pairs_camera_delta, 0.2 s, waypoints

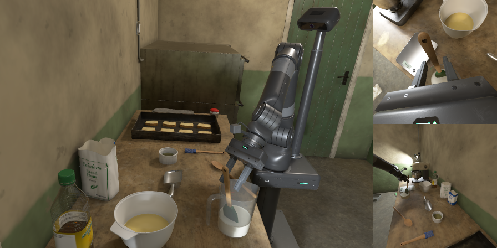R 126 169 759, -52 84 -17, -70 -30 64, 40. Camera 1499, 5 -93 -36

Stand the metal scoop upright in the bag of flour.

position x=+0 y=-1 z=+0 rotation rx=-0.5 ry=-0.1 rz=+0.2
